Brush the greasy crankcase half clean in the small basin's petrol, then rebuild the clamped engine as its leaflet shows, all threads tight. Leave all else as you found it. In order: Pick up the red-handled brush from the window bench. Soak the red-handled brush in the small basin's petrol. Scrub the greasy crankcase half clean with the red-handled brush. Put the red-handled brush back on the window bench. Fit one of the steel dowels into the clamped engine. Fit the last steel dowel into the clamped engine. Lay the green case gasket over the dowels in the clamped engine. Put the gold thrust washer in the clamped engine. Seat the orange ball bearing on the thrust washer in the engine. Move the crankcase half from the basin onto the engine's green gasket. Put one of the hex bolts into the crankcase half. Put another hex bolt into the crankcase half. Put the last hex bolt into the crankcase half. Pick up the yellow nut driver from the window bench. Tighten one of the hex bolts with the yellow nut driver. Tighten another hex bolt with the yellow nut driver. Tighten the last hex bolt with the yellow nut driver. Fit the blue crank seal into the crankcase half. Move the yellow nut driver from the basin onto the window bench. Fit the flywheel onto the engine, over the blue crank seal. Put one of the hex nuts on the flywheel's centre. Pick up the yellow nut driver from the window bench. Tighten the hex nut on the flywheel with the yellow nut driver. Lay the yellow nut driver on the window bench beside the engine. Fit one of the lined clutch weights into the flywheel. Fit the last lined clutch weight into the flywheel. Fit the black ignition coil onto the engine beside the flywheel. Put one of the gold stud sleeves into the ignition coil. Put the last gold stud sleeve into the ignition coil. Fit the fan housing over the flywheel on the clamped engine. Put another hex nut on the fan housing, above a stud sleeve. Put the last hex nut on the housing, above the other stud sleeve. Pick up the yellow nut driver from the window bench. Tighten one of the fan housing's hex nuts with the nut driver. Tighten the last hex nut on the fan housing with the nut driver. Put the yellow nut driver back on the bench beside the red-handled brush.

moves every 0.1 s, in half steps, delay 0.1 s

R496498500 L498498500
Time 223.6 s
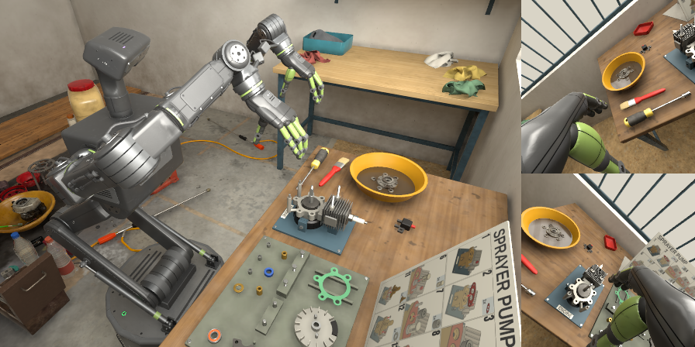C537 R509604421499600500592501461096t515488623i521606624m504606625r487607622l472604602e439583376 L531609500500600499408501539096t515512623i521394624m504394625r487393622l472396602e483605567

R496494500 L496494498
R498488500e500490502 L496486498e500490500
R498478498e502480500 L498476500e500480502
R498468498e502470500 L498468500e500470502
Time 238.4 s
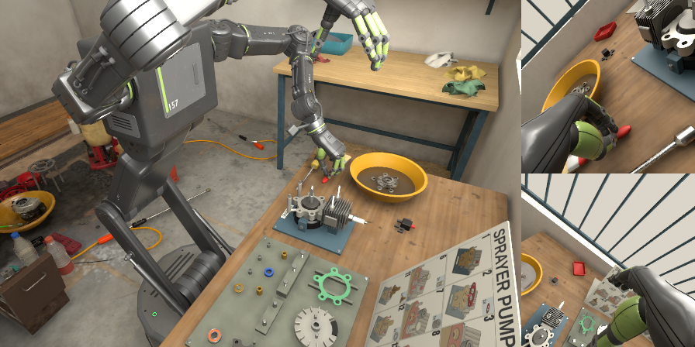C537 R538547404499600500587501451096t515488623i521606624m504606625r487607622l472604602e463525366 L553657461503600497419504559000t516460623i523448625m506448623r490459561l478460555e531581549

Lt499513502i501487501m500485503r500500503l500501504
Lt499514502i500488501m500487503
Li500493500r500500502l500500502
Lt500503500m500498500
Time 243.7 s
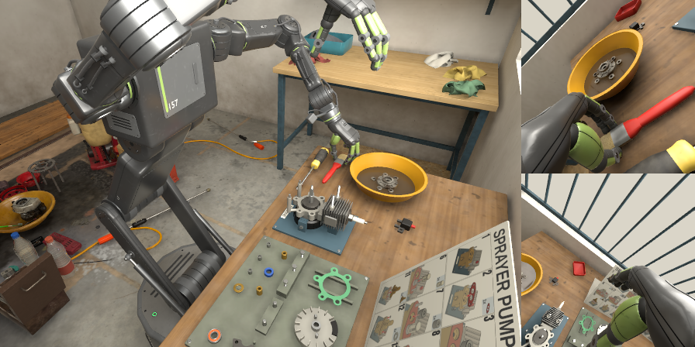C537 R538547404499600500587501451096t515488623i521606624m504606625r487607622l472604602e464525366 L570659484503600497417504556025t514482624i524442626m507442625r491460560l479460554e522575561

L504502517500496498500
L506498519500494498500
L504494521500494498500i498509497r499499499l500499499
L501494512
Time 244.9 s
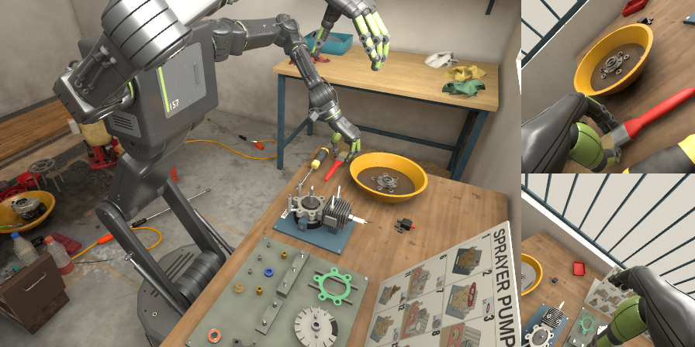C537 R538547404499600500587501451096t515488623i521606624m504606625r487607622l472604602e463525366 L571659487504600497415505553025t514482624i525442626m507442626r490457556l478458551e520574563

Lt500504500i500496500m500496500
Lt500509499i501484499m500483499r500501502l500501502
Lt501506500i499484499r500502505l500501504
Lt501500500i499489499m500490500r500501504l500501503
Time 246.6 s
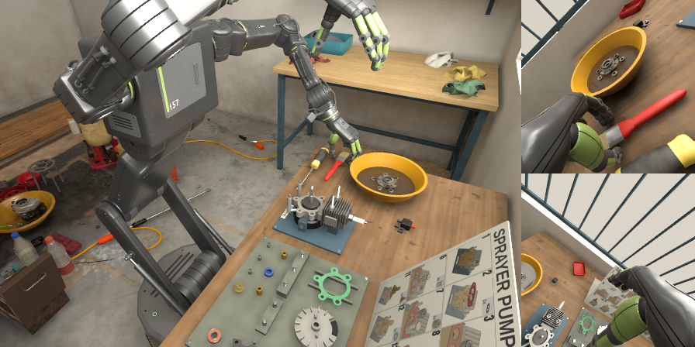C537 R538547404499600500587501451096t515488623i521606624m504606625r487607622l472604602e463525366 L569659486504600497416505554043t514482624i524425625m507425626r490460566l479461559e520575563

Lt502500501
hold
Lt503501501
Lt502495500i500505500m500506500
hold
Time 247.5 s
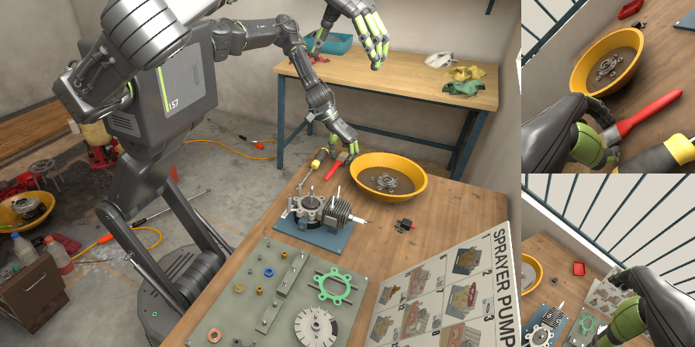C537 R538547404499600500587501451096t515488623i521606624m504606625r487607622l472604602e463525366 L568659485504600497416505554032t513479625i524433625m507433626r490460566l479461559e520575563

Lt502493500i500505500m500506500
Lt502493500i500505500m500501500
Lt502496499i500501500m500502499
Lt503480495i498507498m499509496r500500499l500500499
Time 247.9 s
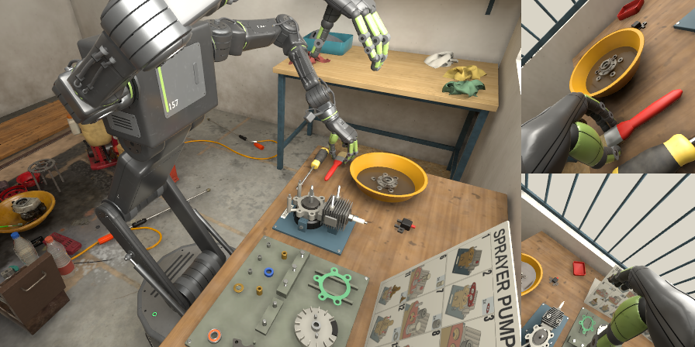C537 R538547404499600500587501451096t515488623i521606624m504606625r487607622l472604602e463526366 L568659485504600497416505554027t513479625i524437626m507437626r490460566l479461559e520575563

Lt505464487i497515494m499517492r500500497l500500497
Lt507455480i497521491m499521489l501500497
Lr500500497
Lt506456481m496522489r500500497l501499498
Ll500500498
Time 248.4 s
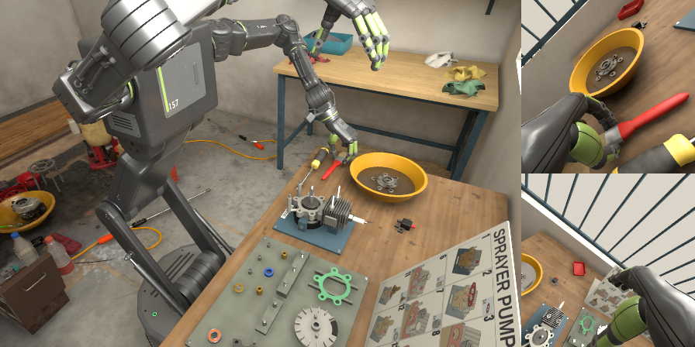C537 R538547404499600500587501451096t515488623i521606624m504606625r487607622l472604602e463525366 L568659485504600496416505554023t513476624i526439625m511438625r490460562l479461556e520575562

L498502500t507456480m494522488r500500497l500500498
Lt508456480l500500498
L498496500m495523488r500499497l500499498
L498484500
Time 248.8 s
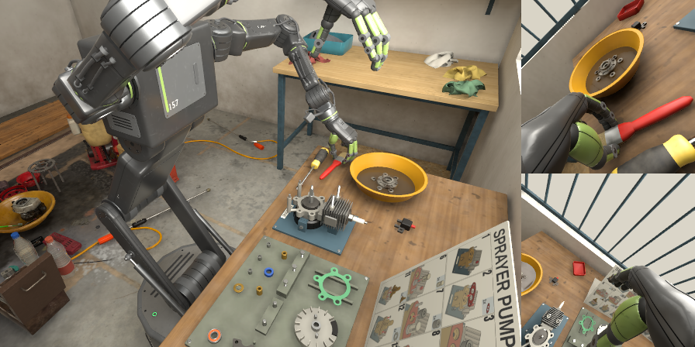C537 R538547404499600500587501451096t515488623i521606624m504606625r487607622l472604602e463525366 L568659485504600496416505554022t512476624i526439625m511438625r490460559l479460554e520575562

L498464500
L498446500t510456480r499499499l500499499
L496440500
L496442500
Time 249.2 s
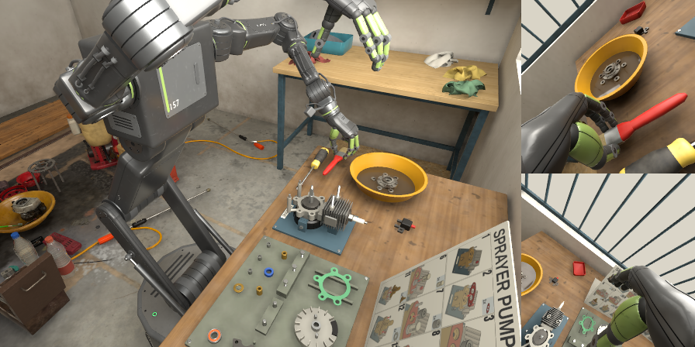C537 R538547404499600500587501451096t515488623i521606624m504606625r487607622l472604602e463525366 L568653485504600496416505554023t513476624i526439625m505438626r490459557l478459552e518573565

L496458500i495519492m500521489r500499499l500499499
L498480500
hold
hold
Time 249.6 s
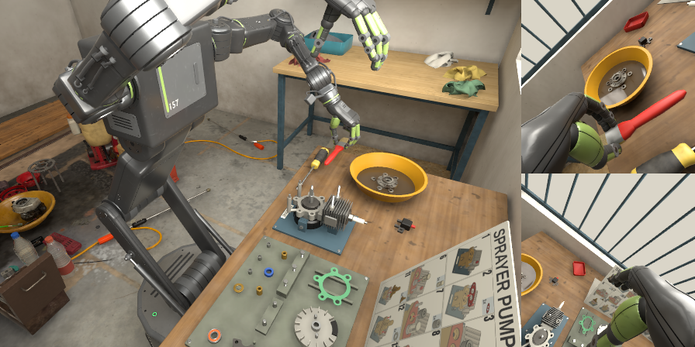C537 R538547404499600500587501451096t515488623i521606624m504606625r487607622l472604602e463525366 L568644485504600496416505554023t515477625i525439625m510439625r490458556l478458551e516571567

hold
L516496478502494500500
L537492456502486500500
L551490439502482500500
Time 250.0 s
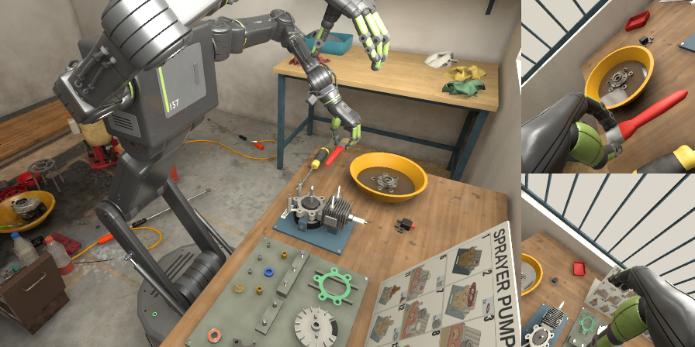C537 R538547404499600500587501451096t515488623i521606624m504606625r487607622l472604602e463525366 L569644484504600497415505552023t516477625i525439625m511439625r490458556l478458551e518571565

L557490433502480500500e561506430
L550488441500480500500e554504429
L537490456500484498500e538504444
L516494478500492498500
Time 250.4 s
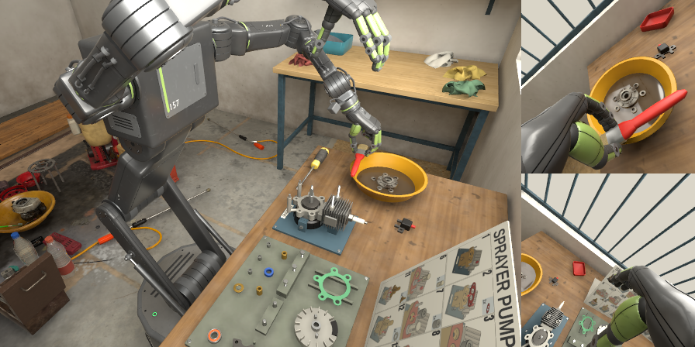C537 R538547404499600500587501451096t515488623i521606624m504606625r487607622l472604602e463525366 L582643470503600498408504539023t516477625i525439625m510439625r490458556l478458551e531573551

L503496494
L498496500
hold
Lt504455479i496518492m495522488r500499500
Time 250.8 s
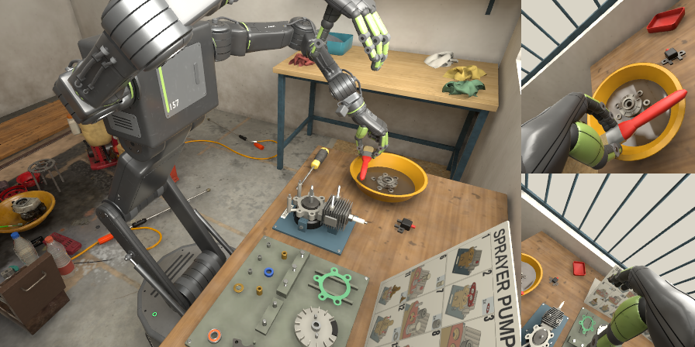C537 R538547404499600500587501451096t515488623i521606624m504606625r487607622l472604602e463525366 L584642467504600498407504536023t516477625i525439625m510439625r490458556l478458551e533573547

L498508500
L500518502502500500500
L500516504t505456480i497520492m501520489
L498510502t504481490i498514495m501507498
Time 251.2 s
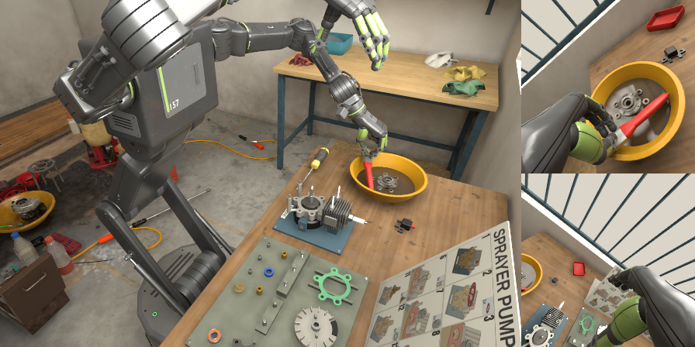C537 R538547404499600500587501451096t515488623i521606624m504606625r487607622l472604602e463525366 L584644468504600499407504536000t516452617i522446622m504454618r490457556l478458551e533574546

Lt503483491i497516494
Lt498512508i500498503m501492509r500503510l501503509
Lt498511507i500499502m501491508
Lt498508506i501502501
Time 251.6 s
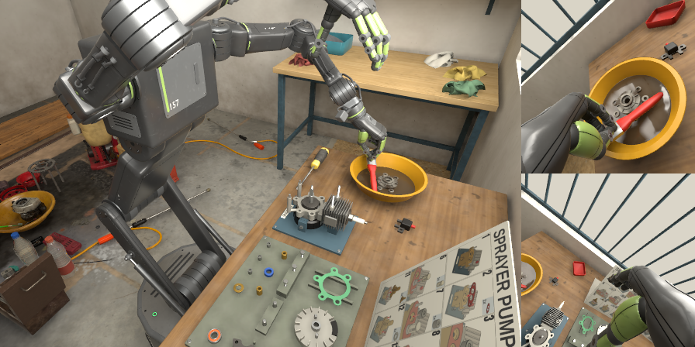C537 R538547404499600500587501451096t515488623i521606624m504606625r487607622l472604602e463525366 L585646468504600499407504536000t517451619i523445625m505458619r490458559l478459553e533575546

Lt498503503i500506500
Lt499499500i499503499m501500500
Lt499497499i499503499r500500498l500500498
Lm500501500r500500497
